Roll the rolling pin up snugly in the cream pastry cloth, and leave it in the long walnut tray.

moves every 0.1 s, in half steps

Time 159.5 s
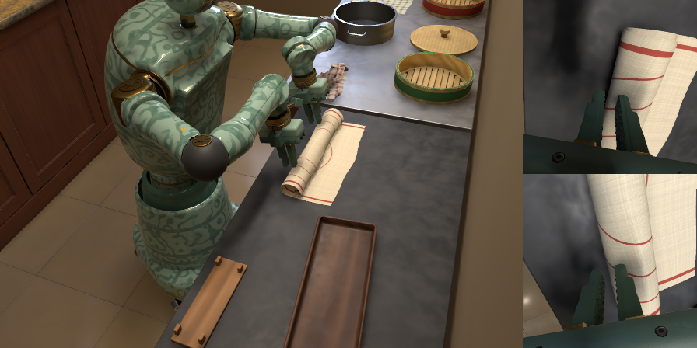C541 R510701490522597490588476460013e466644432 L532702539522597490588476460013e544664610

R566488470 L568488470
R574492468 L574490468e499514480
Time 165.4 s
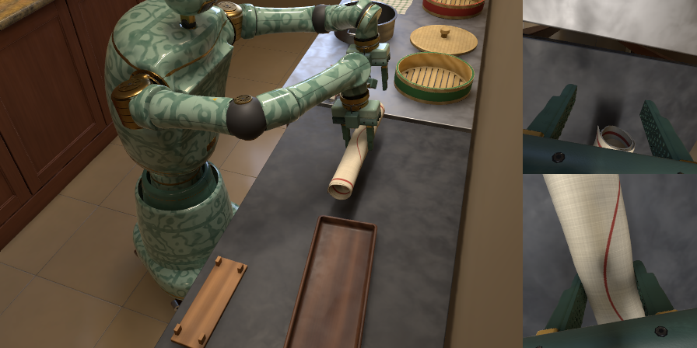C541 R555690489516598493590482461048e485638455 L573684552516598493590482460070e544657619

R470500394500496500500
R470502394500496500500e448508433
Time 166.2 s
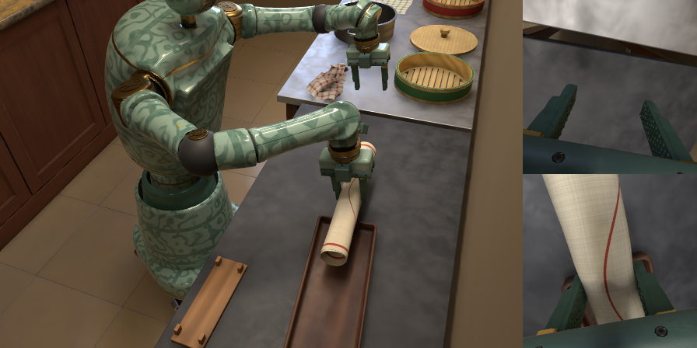C541 R543692443518598494592481466048e463640431 L573684552516598493590482460070e544657619

R472500393498496498500
R472500393
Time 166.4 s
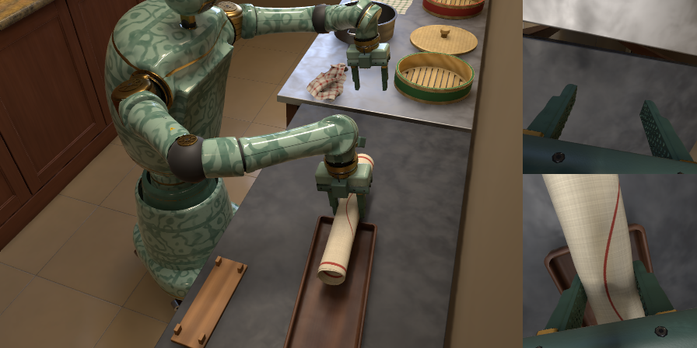C541 R541692435518598494592481467048e458641428 L573684552516598493590482460070e544657619

R470500394500496500500
R470500398500496498500
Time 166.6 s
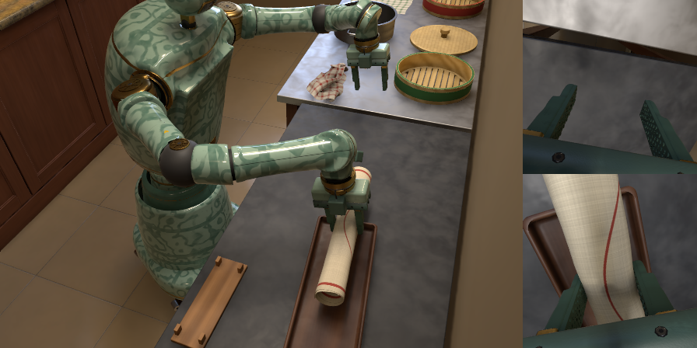C541 R538693423519598494593480468048e455641426 L573684552516598493590482460070e544657619

R472500395498496498500
R472500393
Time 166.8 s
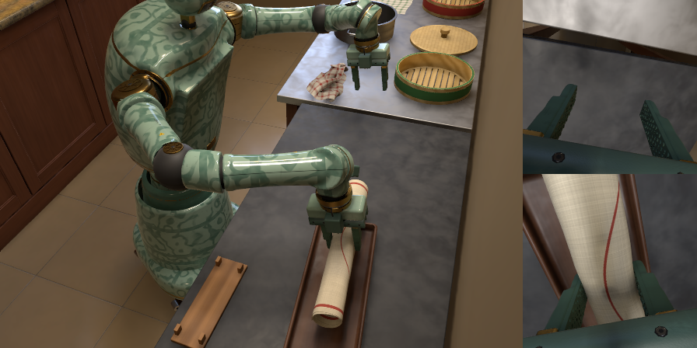C541 R534693409519598494593480470048e453642424 L573684551516598493590482460070e544657619

R470500394500496498500
R472498403
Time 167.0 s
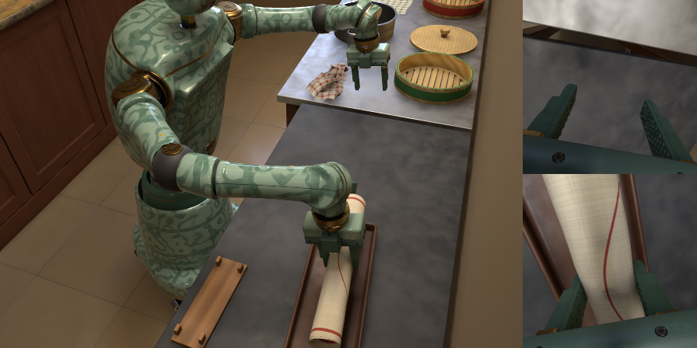C541 R532694401519598494594480471048e452643424 L573684552516598493590482460070e544657619

R483498441
R493496480498500500500
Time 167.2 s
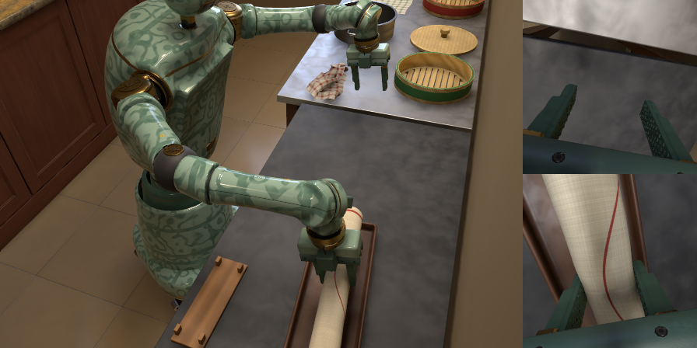C541 R528694390520598495594479472048e453643425 L573684551516598493590482460070e544657619

hold
hold
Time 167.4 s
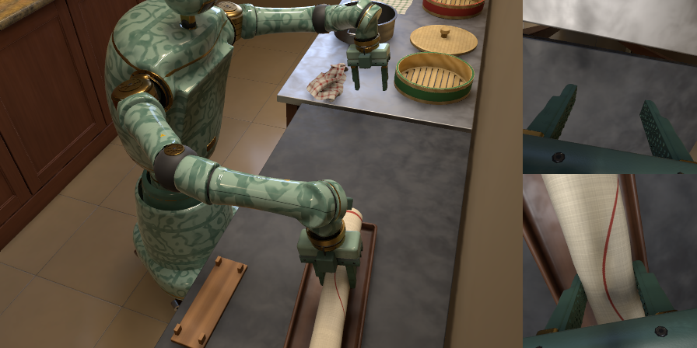C541 R528694390520598494594479472048e453643425 L573684552516598493590482460070e544657619

hold
hold
R500496502
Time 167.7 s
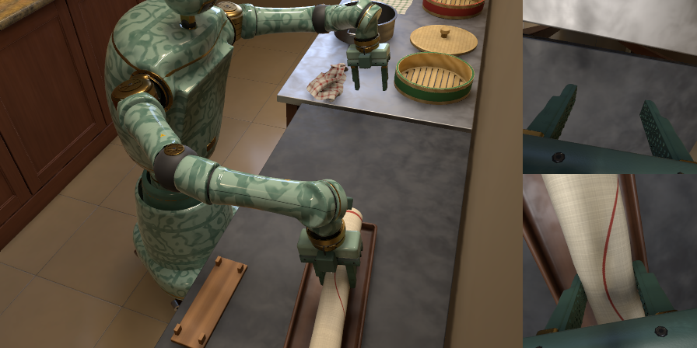C541 R529694390520598494594479472048e453643425 L573684551516598493590482460070e544657619

R500496502
R500496502
hold
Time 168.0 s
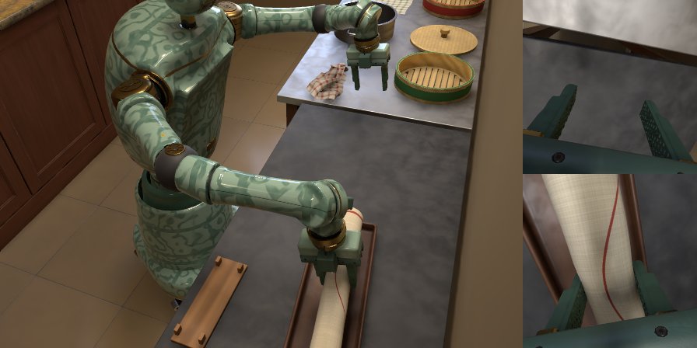C541 R529694390520598494594479472048e453643425 L573684551516598493590482460070e544657619

hold
R498524502
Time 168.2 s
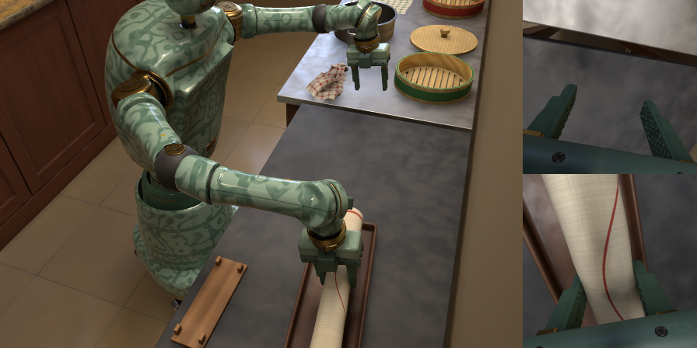C541 R529694390520598494594479472048e453643425 L573684552516598493590482460070e544657619

R496550502
R488550503
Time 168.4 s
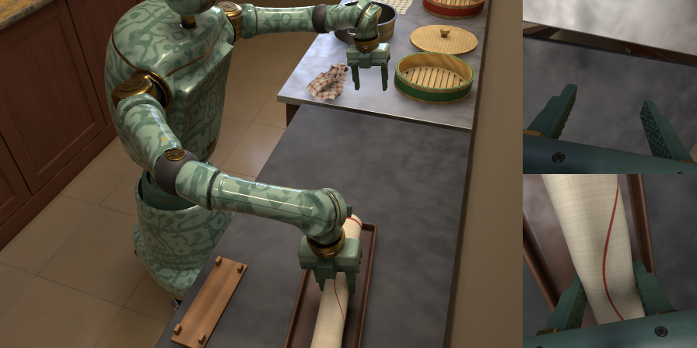C541 R529701390520598494594479472048e453646424 L573684551516598493590483460070e544657619

R482532505
R482518505
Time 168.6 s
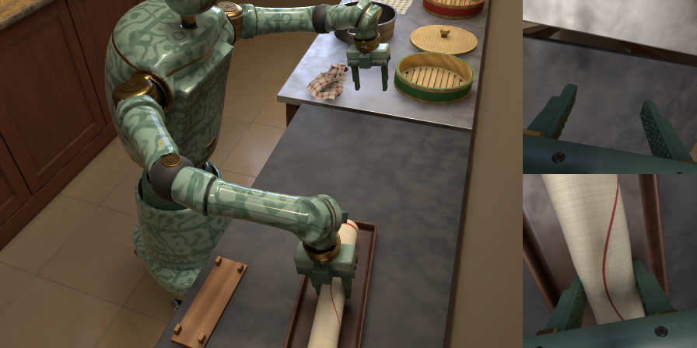C541 R527704391520598494594479472048e450648423 L573684551516598493590483460070e544657619

R488512505
R492506502
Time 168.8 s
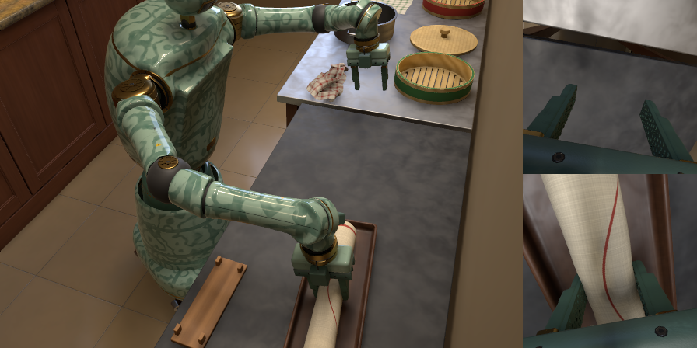C541 R526706391520598494594479472048e449648422 L573684552516598493590482460070e544657619

R496500502
hold
hold
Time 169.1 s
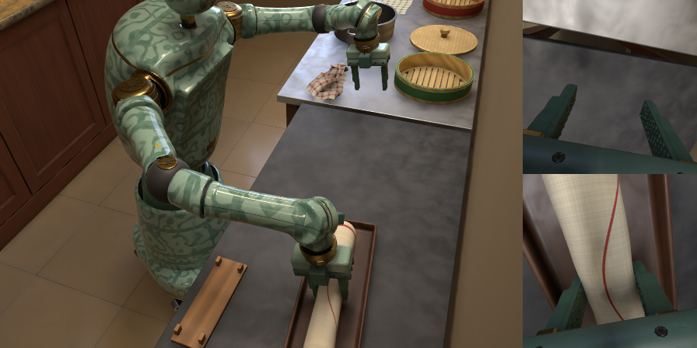C541 R526706391520598494594479472048e448648422 L573684552516598493590482460070e544657619

R498502502500500500515
hold
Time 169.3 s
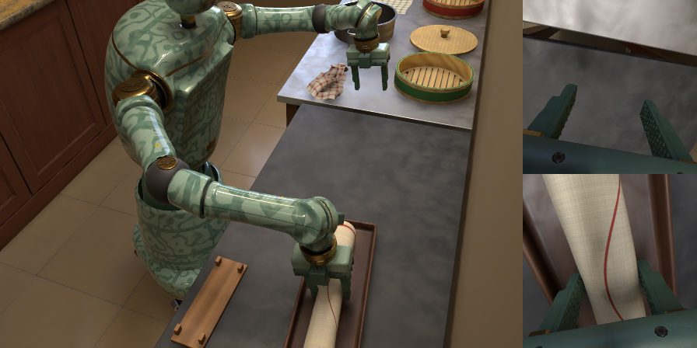C541 R526706391520598494594479472063e448649422 L573684552516598493590482460070e544657619

R498500500
hold
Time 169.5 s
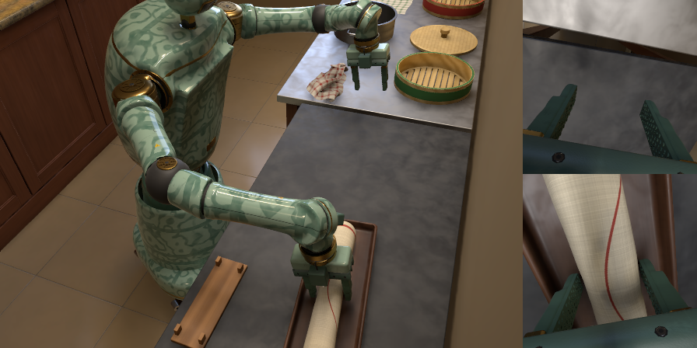C541 R525706391520598494594479472063e448649422 L573684552516598493590482460070e544657619

R494478502
R488446505
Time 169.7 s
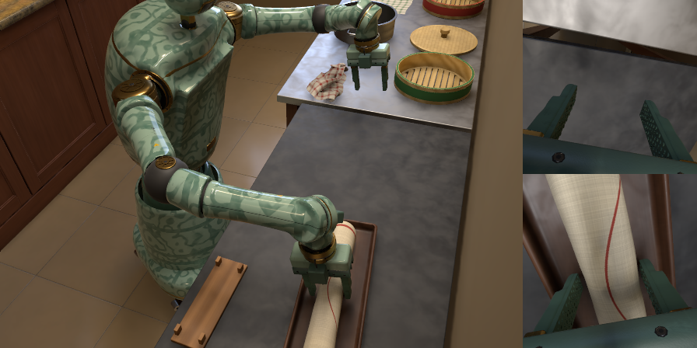C541 R525703391520598494594479472063e448648422 L573684551516598493590483460070e544657619

R478422507500500500505
R467418514
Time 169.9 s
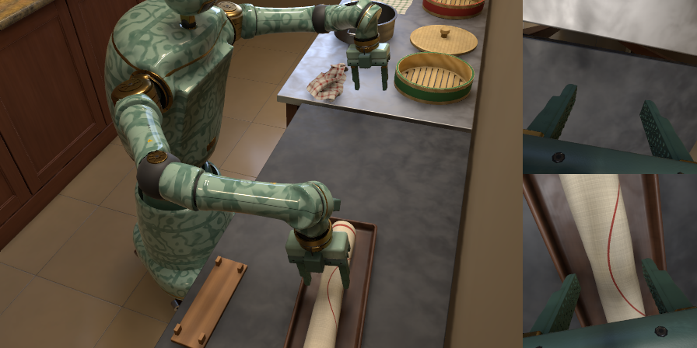C541 R522695392520598494594479472068e445644421 L573684552516598493590482460070e544657619

R451426521500500502511
R434432528
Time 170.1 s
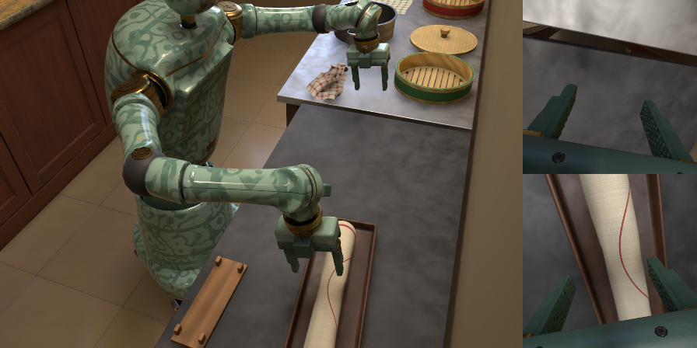C541 R517687395520598494594479472079e439641420 L573684552516598493590483460070e544657619

R424436534502500500511
R420438537
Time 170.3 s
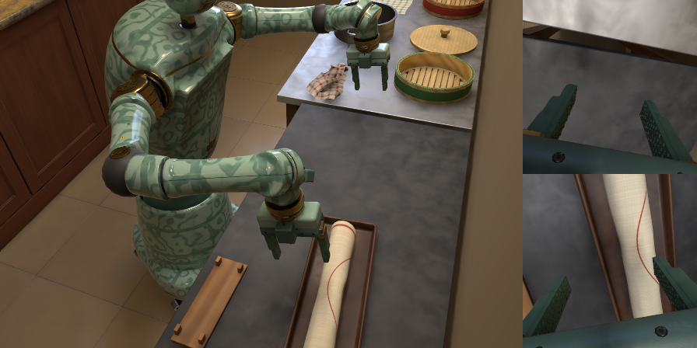C541 R509680399521598494594478472090e431639418 L573684552516598493590483460070e544657619

R436452530
R467476516
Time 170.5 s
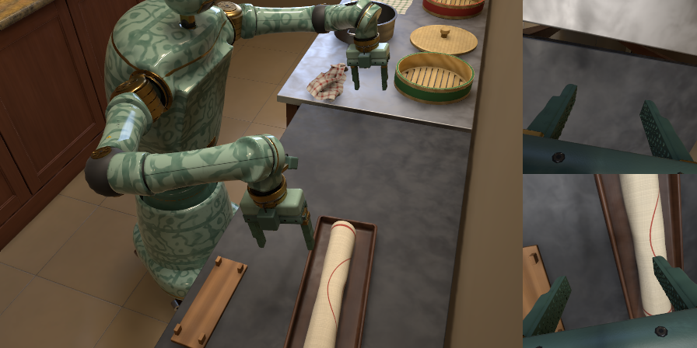C541 R503676401521598494594478472090e423638417 L573684552516598493590482460070e544657619

hold
R500500502500500502500
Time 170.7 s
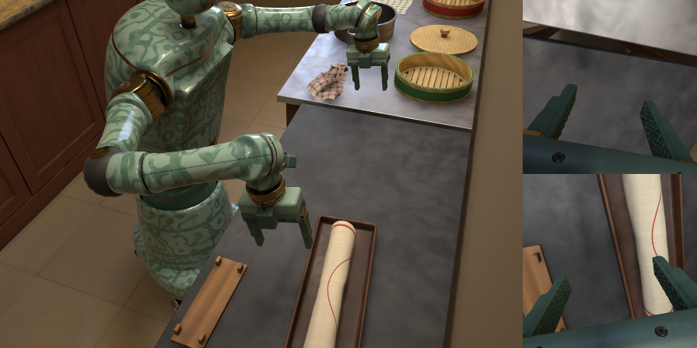C541 R503676401520598494594479472090e423637417 L573684552516598493590483460070e544657619

hold
hold
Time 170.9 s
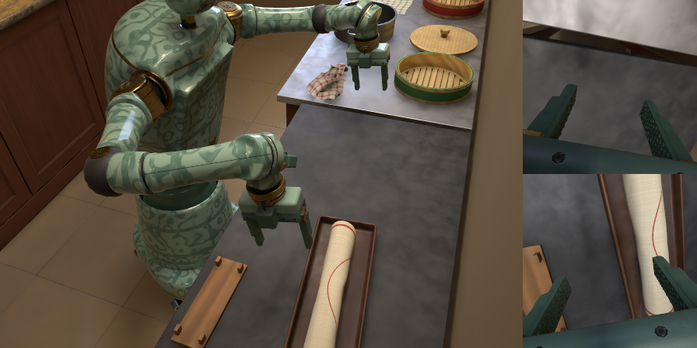C541 R503676402520598494594479472090e423637417 L573684552516598493590482460070e544657619

R500500500
R500500500
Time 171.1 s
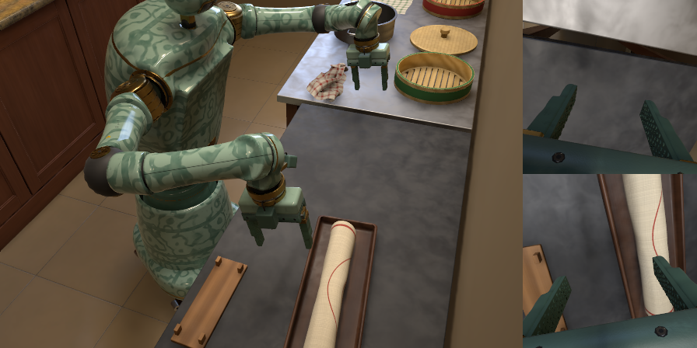C541 R503676401520598494594479472090e423637417 L573684552516598493590482460070e544657619

hold
hold
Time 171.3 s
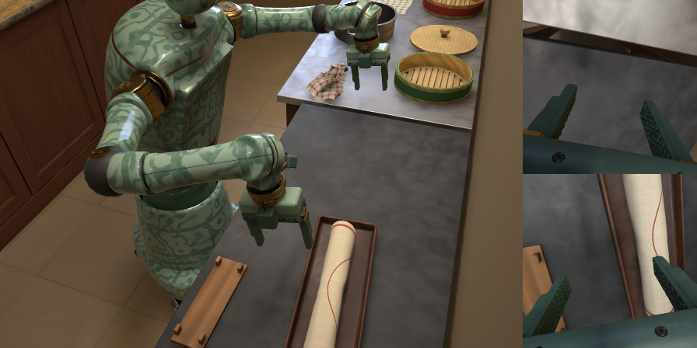C541 R503676401520598494594479472090e423637417 L573684552516598493590482460070e544657619

hold
hold
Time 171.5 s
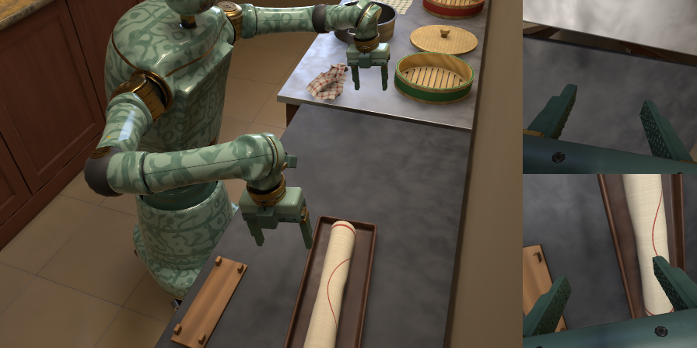C541 R503676401520598494594479472090e423637417 L573684552516598493590482460070e544657619

hold
hold
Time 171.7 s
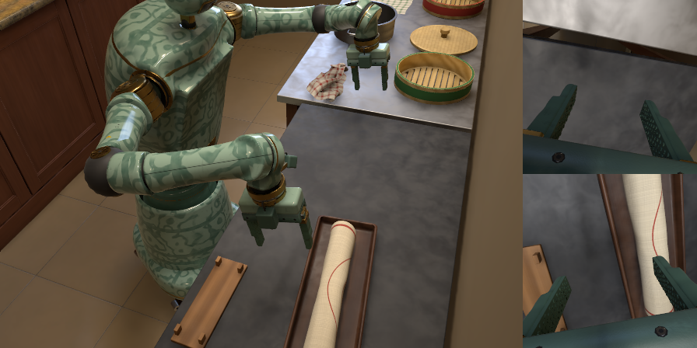C541 R503676401520598494594479472090e423637417 L573684552516598493590482460070e544657619

hold
hold
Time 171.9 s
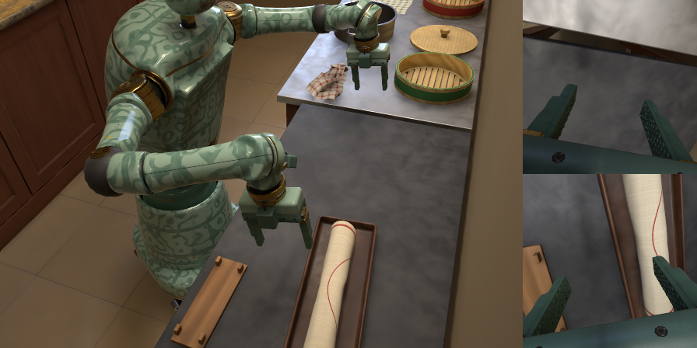C541 R503676401520598494594479472090e423637417 L573684552516598493590482460070e544657619

done
